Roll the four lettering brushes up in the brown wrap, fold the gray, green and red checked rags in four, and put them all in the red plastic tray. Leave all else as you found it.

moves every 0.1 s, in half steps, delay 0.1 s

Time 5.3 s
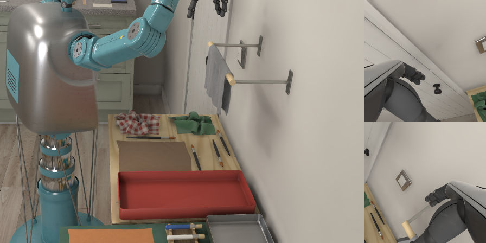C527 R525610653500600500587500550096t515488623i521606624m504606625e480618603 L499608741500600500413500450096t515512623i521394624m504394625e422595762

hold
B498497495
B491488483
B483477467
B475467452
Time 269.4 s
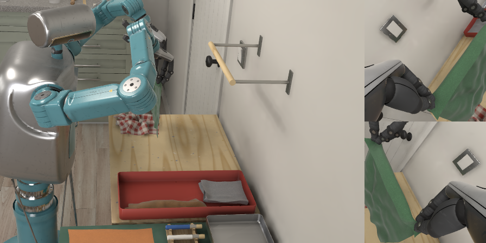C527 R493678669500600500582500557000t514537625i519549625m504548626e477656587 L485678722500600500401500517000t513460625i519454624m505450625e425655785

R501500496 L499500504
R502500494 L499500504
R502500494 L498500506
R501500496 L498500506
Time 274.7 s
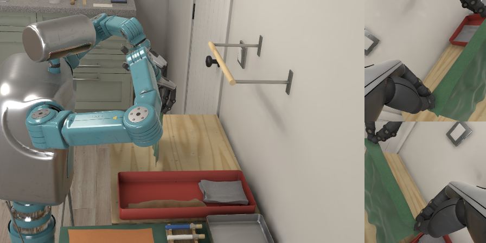C527 R497692638500600500583500556000t514537625i519549625m504548626e484664553 L488694692500600500401500517000t513460625i519454624m505450626e427663757

R522534503 L518538502
R527532503 L522538503
R529528503 L525534505e507508500
R531526504 L530530506
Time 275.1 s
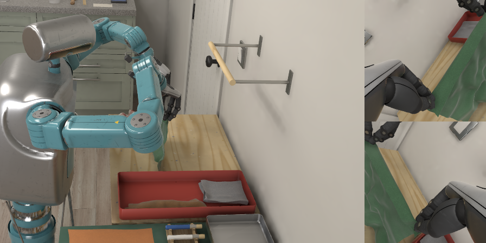C527 R502699638500600500583500556000t514537625i519549625m504548626e485669553 L492702692499600500401499517000t513460625i519454624m505450626e429666757

R533524505 L533526505
R533526505 L534528506
R533526505 L535528505
R531528504 L533528505
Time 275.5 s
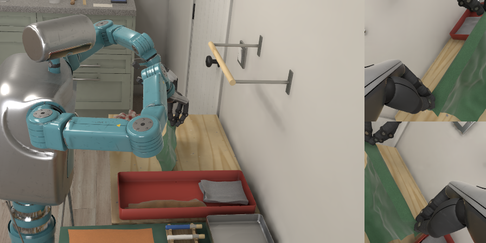C527 R509705640500600500583500556000t514537625i519549625m504548626e486673554 L499708693499600500401499517000t513460625i519454624m505450626e432668756

R531528504e502512501 L533528505
R531528504e502510501 L533530505
R531528504 L533530505
R531530504 L533530505
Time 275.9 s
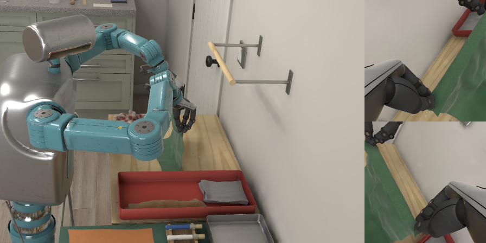C527 R516711640500600500583500556000t514537625i519549625m504548626e486676555 L507714694499600500401499517000t513460625i519454624m505450626e435671754

R530528506 L533530505
R528528505 L532530507
R529530503 L533530505
R529528503 L531530504e513506492
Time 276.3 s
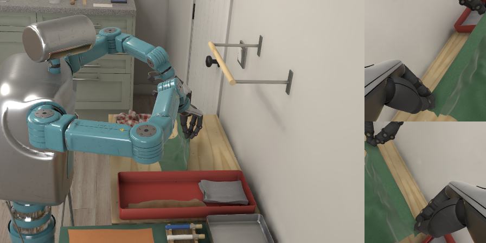C527 R523717641500600500583500556000t514537625i519549625m504548626e487679556 L514721695499600500401499517000t513460625i519454624m505450626e439674752

R531528504 L531532504
R531528504 L530530506
R528528505 L530530506
R527526503 L528526505
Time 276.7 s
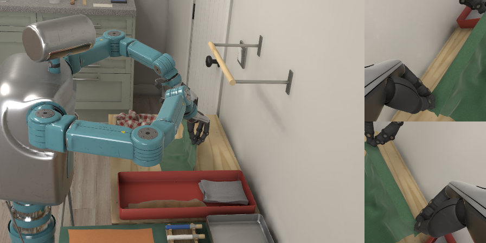C527 R529724642500600500583500556000t514537625i519549625m504548626e487683559 L521728696499600500401499517000t513460625i519454624m505450626e443676750

R525522502 L525524505
R522520503 L524522504
R519520503 L522522503
R518518502 L519520503
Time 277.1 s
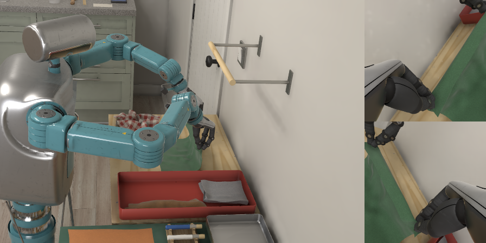C527 R534728643500600500583500556000t514537625i519549625m504548626e488685561 L526733697499600500401499517000t513460625i519454624m505450626e446679747

R518516502 L518516502
R515514503 L515514503
R513512502 L513512502
R512510501 L511510502
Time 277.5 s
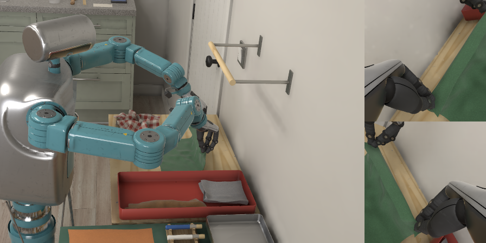C527 R537732644500600500583500556000t514537625i519549625m504548626e488687563 L529736698499600500401499517000t513460625i519454624m505450626e447681746

R509508501 L511508502
R506506502 L509508501
R503504499
hold
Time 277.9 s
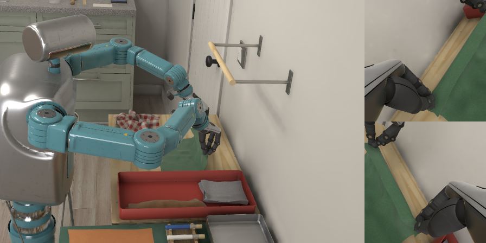C527 R539733644500600500583500556000t514537625i519549625m504548626e488688564 L531738698499600500401499517000t513460625i519454624m505450626e448682745

R500500500
hold
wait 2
R496500499 L496500499
R491500499 L492500502
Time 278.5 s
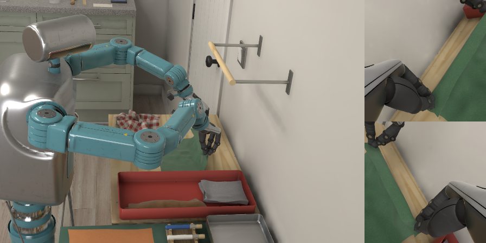C527 R539733644500600500583500556000t514537625i519549625m504548626e488688564 L531737698500600500401500517000t513460625i519454624m505450626e448682745

R485500497 L487500501
R481500497e499494487 L484498499
R476500496e499494487 L478498497
R472500495e498498484 L474498499498500499500
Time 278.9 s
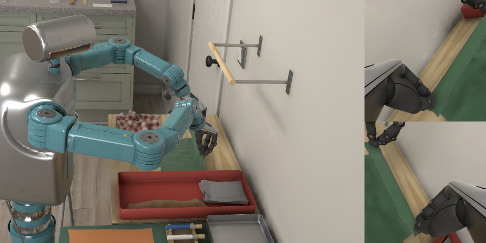C527 R535733643501600500583499556000t514537625i519549625m504548626e487687561 L527737697500600500401500517000t513460625i519454624m505450626e446681747

R467502495501500503500e497500483 L471500500
R465504495 L468502498
R462506496 L466504497500498500500
R460510495 L466506497
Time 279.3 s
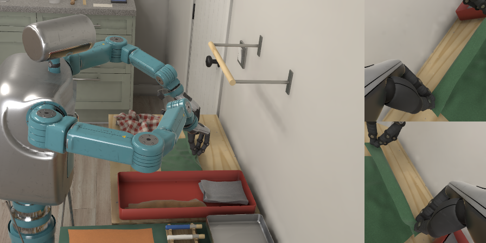C527 R527734643500600500583500556000t514537625i519549625m504548626e487688558 L520737697501600499401501517000t513460625i519454624m505450626e442682750

R462512496 L466506497e485496512
R462514496 L466508497
R463514494 L466510497
R463514494 L466512497
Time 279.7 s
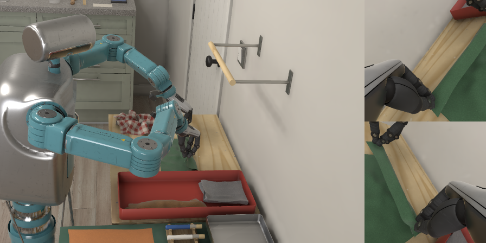C527 R519737642500600500583500556000t514537625i519549625m504548626e486690555 L513739696501600499401501516000t513460625i519454624m505450626e438682753

R465516495 L466512497
R466518497 L468514498
R469522496 L471516497
R472524495 L473518497
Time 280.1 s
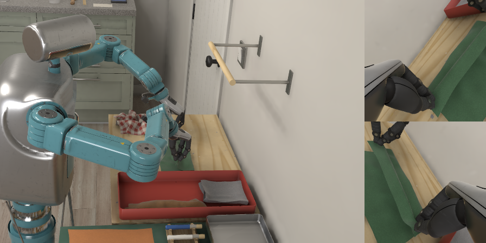C527 R511741641500600500583500556000t514537625i519549625m504548626e485693553 L506742695501600499401501516000t513460625i519454624m505450626e435683756

R473524497e498508496 L478518497
R477522499 L481518499
R482518498 L484518499
R485516497 L487514498
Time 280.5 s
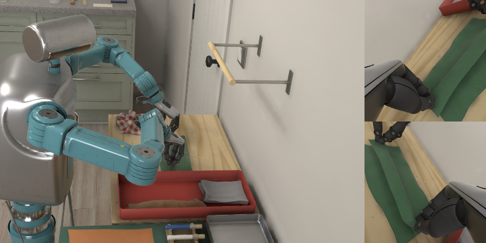C527 R506745640499600500583500556000t514537625i519549625m504548626e485695552 L502746695501600499401501516000t513460625i519454624m505450626e433685757

R489512498 L489510498
R493508500 L493508500
R496504499
hold
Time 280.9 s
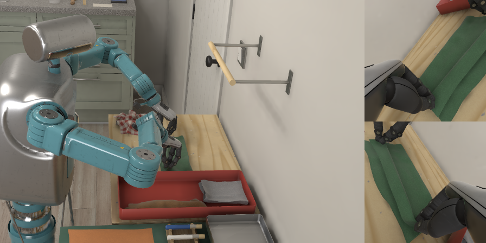C527 R504747640499600500583500556000t514537625i519549625m504548626e484696552 L500748695501600499401501516000t513460625i519454624m505450626e432686757

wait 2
R500502500 L499502502
R498504499 L497504501
R496508499 L497506501502502501500
R496508499498500499500 L497506501
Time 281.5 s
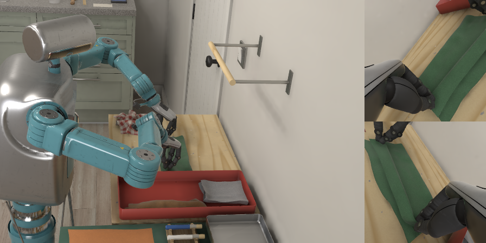C527 R504748640499600500583500556000t514537625i519549625m504548626e484697552 L500748695500600499401500516000t513460625i519454624m505450626e432687757

R497508501 L497504501
R498508499 L497504501
R498506499500498500500
hold
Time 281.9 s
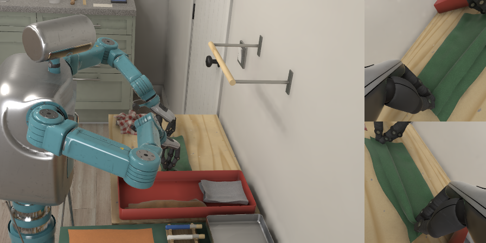C527 R504749640500600500583500556000t514537625i519549625m504548625e484697552 L499749695500600500401500517000t513460625i519454624m505450626e432687757

R500506500500500500500
hold
hold
R499504497
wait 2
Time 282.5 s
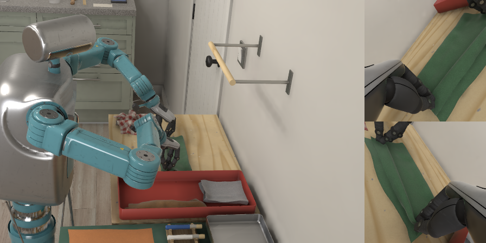C527 R503749640500600500582500557000t514537625i519549625m504548625e484697552 L499749695500600500401500517000t513460625i519454624m505450626e432687757

L501500503
hold
hold
hold
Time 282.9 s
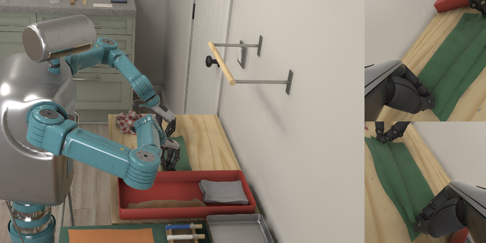C527 R503749640500600500582500557000t514537625i520549625m504548625e484698552 L499749695500600500401500517000t513460625i519454624m504450626e432687757

Rt503522492i500486494m500496497 Lt504479492i500511495m500506497
Rt502509496i501498499m500505499 Lt503492496i501500499m500497499
Rt501494499i502514501m500515500 Lt502509499i501484501m500487500
Rt501487499i501519500m500518500 Lt502516499i501479501m500482500
Rt501484500i500520499m500517501 Lt502518500i501480501m500484499
Rt500490500i500511499 Lt501511501i501487501m500491500
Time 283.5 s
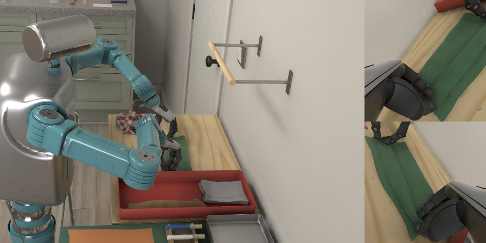C527 R503749640500600500582500557023t515528624i521566626m504565625e484698552 L499749695500600500401500517022t515472624i521435625m504433625e432687757

Lt500504500i500495500m500497500
hold
Lm500501500
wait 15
R502492501 L500492500
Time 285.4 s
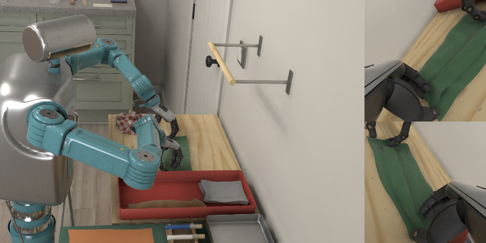C527 R503749640500600500582500557031t515524624i521570625m504570626e484698552 L499749695500600500401500517030t515475624i521431625m504431625e432687757

R502484501 L500484500
R502476501 L501474498e503480499
R502468501 L499468497
R503464499 L499464497
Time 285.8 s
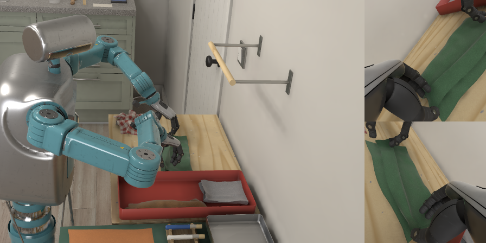C527 R504744640500600500582500557031t515524624i521570625m504570626e485695552 L499744695500600500401500517030t515475624i521431625m504431625e432684757

R502466501 L500468500
R502472501 L500474500
R502480501e502482501 L500480500
R500490500 L500488500
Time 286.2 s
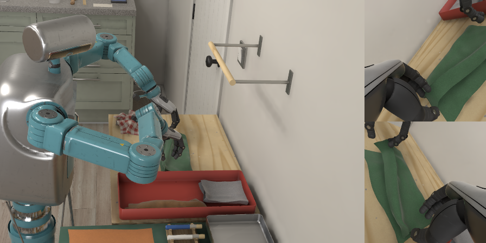C527 R504738640500600500582500557031t515524624i521570625m504570626e485691552 L499738695500600500401500517030t515475624i521431625m504431625e431681758

L500496500
hold
hold
hold
L498500499502500501500
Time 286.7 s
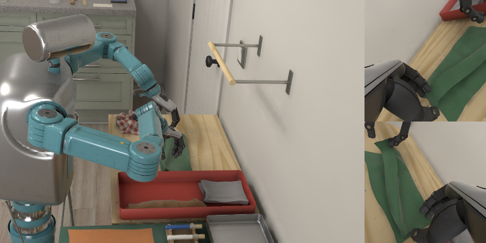C527 R504738640500600500582500557031t515524624i521570625m504570626e485691552 L499738695500600500401500517030t515475624i521431625m504431625e431681758

L497502501502498504500
L496504499501500506500
L496504499500500507500
L493506500501500510500
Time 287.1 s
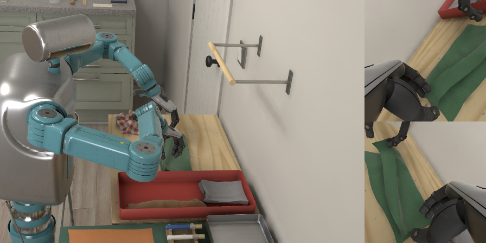C527 R504738640500600500582500557031t515524624i521570625m504570626e485691552 L498738694496600501402496517030t515475624i521431625m504431625e432681757

L491506499502500511500
L491508499502500511500
L491508499502500511500
L488508499503500514500
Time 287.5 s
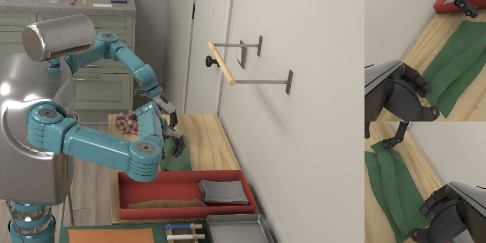C527 R504738640500600500582500557031t515524624i521570625m504570626e485691552 L496740694488599502402488517030t515475624i521431625m504431625e434680756

L489508498503500514500
L491510499502498511500
L496512499501498510500
L502518501502500508500
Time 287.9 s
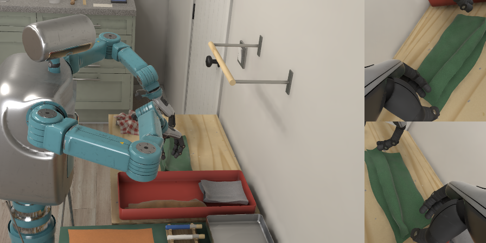C527 R504738640500600500582500557031t515524624i521570625m504570626e485691552 L494742694479598503404479516030t515475624i521431625m504431625e436680755

L507524500503500507500
L509522501501500506500
L509518501
L506514502
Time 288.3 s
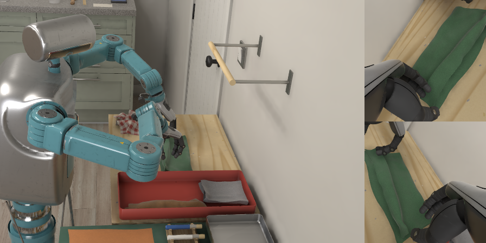C527 R504738640500600500582500557031t515524624i521570625m504570626e485691552 L495747694475597505405474516030t515475624i521431625m504431625e439682753

L504510501500500500500
hold
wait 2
Li501505501m500493500
hold
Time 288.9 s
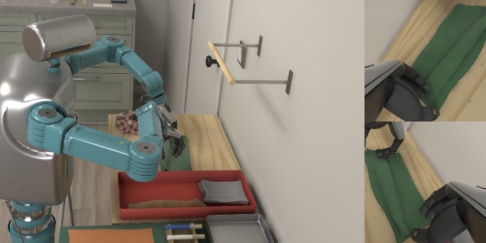C527 R504738640500600500582500557031t515524624i521570625m504570626e485691552 L496748695475597505405474516030t515475624i521431625m504431625e439682753

Lm500493500
Li500506499m500493500
Lm500495500
hold
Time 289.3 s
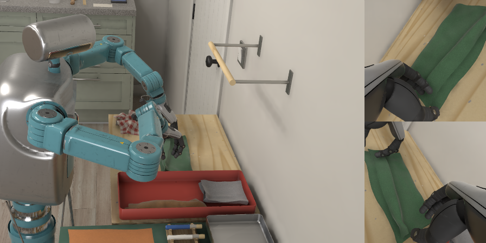C527 R504738640500600500582500557031t515524624i521570625m504570626e485691552 L496748695475597505405474516031t515475624i522437626m504422625e439682753

hold
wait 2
R500502500500502500500m500501500 Lt500501500i500490500m500510500
R501504503 L502498501498498499500
R501506506499504502500 L503496499499496497500
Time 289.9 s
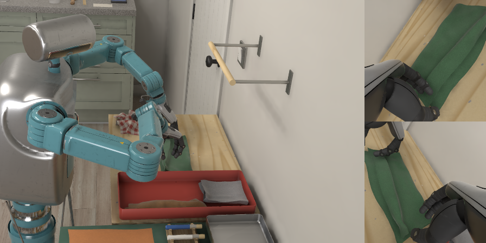C527 R504738640500600500583500556031t515524624i521570625m504570626e485691553 L496748695475597504404475515031t515476624i522433625m504426625e439682753

R501506506499504502500 L503494499499496494500
R503508507499506502500t500499500 L504492501500496493500
R503510507499508502500 L504492501500494493500
R503512509499508502500 L507492500498494492500
